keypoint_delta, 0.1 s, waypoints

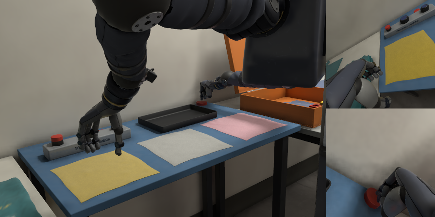R 180 407 1644, -24 89 40, -45 -47 76, 0, tips 22 44 81, 17 48 125, 6 44 74, -10 40 66, -22 38 60. L -157 297 752, 0 100 0, 84 0 -54, 57, tips 15 -10 124, 21 -83 126, 4 -83 125, -13 -83 122, -28 -85 109. Base. Camera 441, -1 26 96, 100 6 0

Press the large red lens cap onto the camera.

R498511502502500499502501499t501500500i500500500m500500500r500500500l500500500 L501500500503500498495500502t500501500i500500500m500500500r500500500l500500500 B500500501
